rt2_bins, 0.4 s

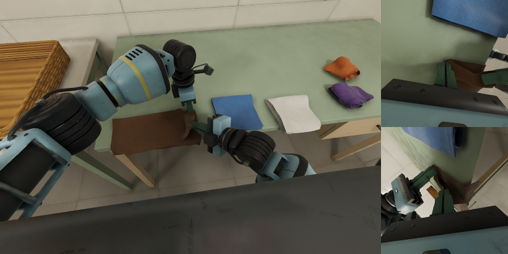R 460 -66 840, 69 57 -44, -55 3 -83, 2. L 554 -60 818, -11 -13 -99, -99 -1 11, 2. Base. Head -8 58. Camera 188 -10 1280, 52 -7 -85, -14 -99 0

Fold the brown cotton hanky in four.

0 141 128 131 128 128 128 255 140 128 128 128 128 128 255 128 128 128 128 128
